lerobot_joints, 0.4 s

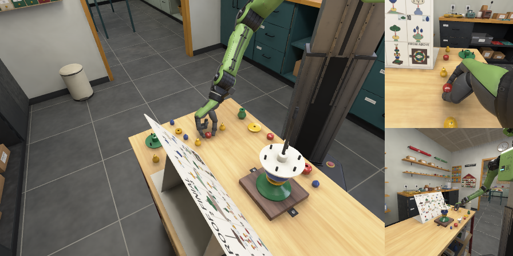R joints -23 39 79 -18 98, 369 -472 787, 43 26 -87, 51 -86 0, 12, tips 15 27 124, 15 64 126, 7 43 74, -10 40 66. Torso joints 824. Camera 975 -286 1403, -68 -28 -67, -31 95 -8
{"j1.pos": -23.0, "j2.pos": 39.4, "j3.pos": 78.8, "j4.pos": -18.3, "j5.pos": 97.7, "grip.pos": 13, "thumb_x.pos": 15.2, "thumb_y.pos": 26.7, "thumb_z.pos": 124.2, "index_x.pos": 15.3, "index_y.pos": 64.5, "index_z.pos": 125.6, "middle_x.pos": 6.7, "middle_y.pos": 43.3, "middle_z.pos": 74.3, "ring_x.pos": -10.0, "ring_y.pos": 40.4, "ring_z.pos": 66.1, "t1.pos": 824.4}

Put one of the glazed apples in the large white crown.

{"j1.pos": -23.4, "j2.pos": 39.9, "j3.pos": 79.6, "j4.pos": -18.7, "j5.pos": 98.2, "grip.pos": 0, "thumb_x.pos": 16.2, "thumb_y.pos": 37.4, "thumb_z.pos": 122.0, "index_x.pos": 17.3, "index_y.pos": 54.3, "index_z.pos": 122.5, "middle_x.pos": 6.7, "middle_y.pos": 43.3, "middle_z.pos": 71.3, "ring_x.pos": -10.0, "ring_y.pos": 40.4, "ring_z.pos": 63.1, "t1.pos": 824.5}
